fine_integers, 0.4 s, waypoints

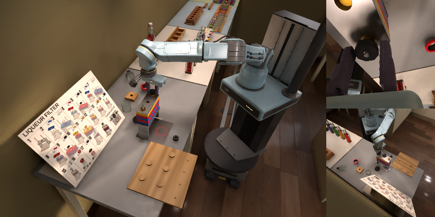R 680 -78 1057, -1 -1 -100, 50 -87 1, 35. Base. Camera 1024 636 1689, -37 -62 -69, -87 50 1
67987,-7779,105732,30248,8078,-136,3477,0,0,0

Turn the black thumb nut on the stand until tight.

67865,-7479,105757,30105,8597,-133,2077,-18,-18,6
